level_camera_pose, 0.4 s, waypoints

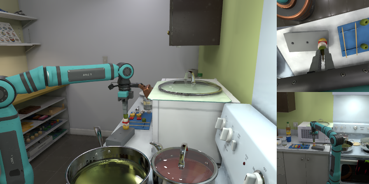R -76 353 1030, 0 100 0, 19 0 98, 10. Base. Camera 491, 0 23 97, 100 2 0
R481588508500600500519500598010 B500500500

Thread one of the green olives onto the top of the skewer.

R481589508500600500519500598017 B500501500
